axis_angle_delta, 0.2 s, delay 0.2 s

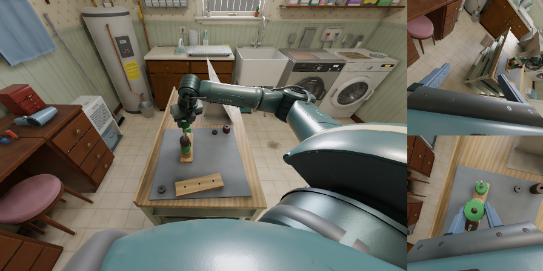R 546 -234 181, 39 -3 -92, -7 -100 0, 41. L 355 413 346, 65 -41 -64, -23 -91 35, 110. Base. Head -32 44. Camera 99 -44 572, 60 -38 -70, -54 -84 0

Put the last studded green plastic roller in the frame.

right position: 0.6 -0.1 -2.3; rotation: -0.11 -0.99 -0.01 0.3; gripper: 3.6
left position: 0.0 0.0 0.0
base: 0.0 0.0 0.0
head: 0.1 0.0
